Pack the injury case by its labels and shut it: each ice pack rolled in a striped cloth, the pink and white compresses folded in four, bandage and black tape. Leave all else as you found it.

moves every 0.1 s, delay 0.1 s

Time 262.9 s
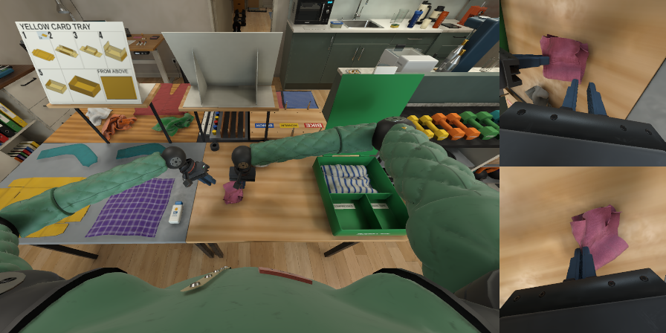C552 R489673353495600499400495500002e614589350 L454668354554584500416554500018e326611276 E500552

R514467497498500499500
R518469496497500499500
R522473495497500499500
R527475494498500499500
R529479494498500499500e522483491
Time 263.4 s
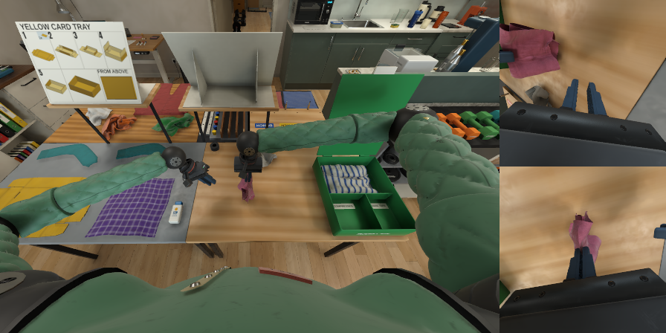C552 R497657351497600494400497500002e622579349 L454668354554584500416554500018e326611276 E500552

R531480494498500499500
R531484493498500499500
R532485493498500499500
R533487493498500499500
R534488492498500499500
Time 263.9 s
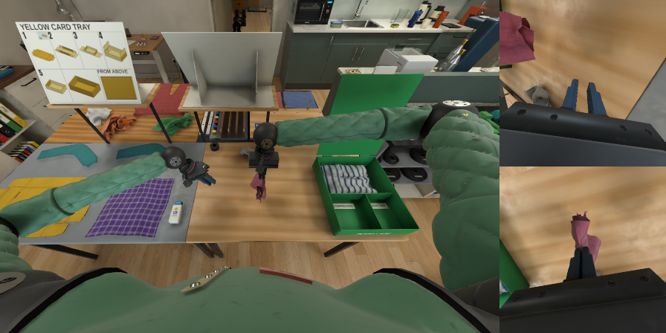C552 R512647349499600491400499500002e636572342 L454668354554584500416554500018e325611276 E500552

R534490492
R533491492499500499500e526490480
R534492492e527489478
R534492492499500500500
R534493492
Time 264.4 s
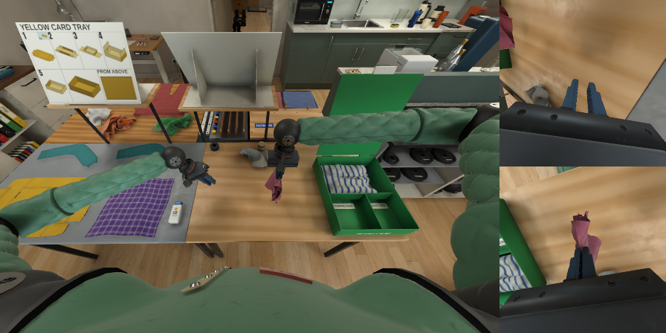C552 R529642345500599489400500500002e652566330 L454668354554584500416554500018e325611276 E500552

R535493491499500500500
R535494491
R534495491499500500500
R534496491e522492471
R533497492499500500500 L500499499
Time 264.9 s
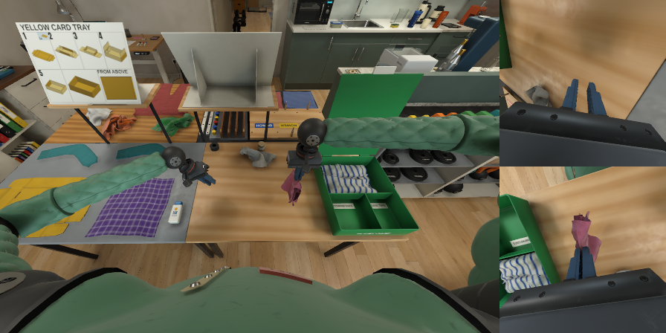C552 R547640341500599488400500500002e667563314 L454668354554584500416554500018e325611276 E500552

R531497492
R526497492
R520498494
R513499496499500499500
R507499498
